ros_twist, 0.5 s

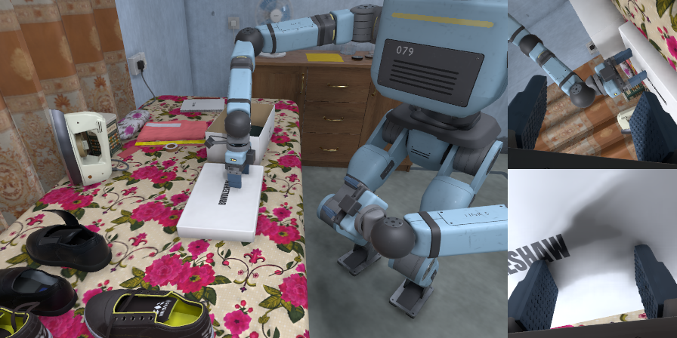R 663 -230 807, 0 0 -100, -82 -58 0, 69. L 611 99 895, -35 -92 -16, 66 -12 -74, 74. Camera 1152 438 1349, -54 -66 -53, -77 63 0

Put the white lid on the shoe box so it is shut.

right_twist: {linear: {x: -0.105, y: 0.109, z: 0.000}, angular: {x: 0.00, y: 0.00, z: 0.00}}
right_gripper: {position: 0.069}
left_twist: {linear: {x: 0.037, y: 0.059, z: -0.092}, angular: {x: -0.04, y: 0.66, z: 0.44}}
left_gripper: {position: 0.070}
